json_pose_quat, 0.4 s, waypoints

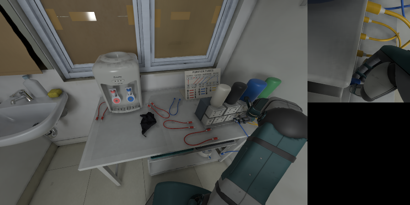R 620 -314 791, 24 46 -85, 12 -89 -45, 6, tips 12 37 123, 20 59 126, 4 57 126. Base. Camera 21 189 1397, 73 15 -66, 20 -98 0
{"arm": {"position": [0.620, -0.314, 0.791], "rotation": [0.236, -0.962, -0.028, -0.130], "gripper": 0.006, "thumb": [0.012, 0.037, 0.123], "index": [0.020, 0.059, 0.126], "middle": [0.004, 0.057, 0.126]}, "base": [0.000, 0.000, 0.000]}

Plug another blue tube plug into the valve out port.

{"arm": {"position": [0.629, -0.309, 0.792], "rotation": [0.235, -0.962, -0.033, -0.133], "gripper": 0.000, "thumb": [0.017, 0.059, 0.114], "index": [0.020, 0.039, 0.118], "middle": [0.005, 0.047, 0.121]}}
